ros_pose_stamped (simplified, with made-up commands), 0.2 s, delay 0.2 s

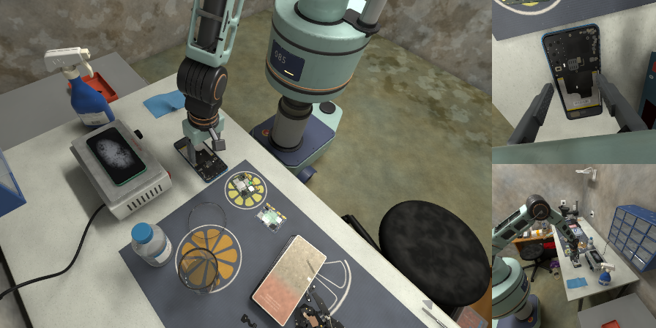R 601 126 20, 7 0 -100, 100 0 7, 64. Camera 805 465 579, -40 -37 -84, -75 66 7
pose: {position: {x: 0.6009, y: 0.1259, z: 0.0195}, orientation: {x: 0.706, y: 0.707, z: 0.024, w: 0.026}}
gripper: {position: 0.0640}

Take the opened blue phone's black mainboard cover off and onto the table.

pose: {position: {x: 0.6012, y: 0.1236, z: 0.0190}, orientation: {x: 0.707, y: 0.707, z: 0.023, w: 0.026}}
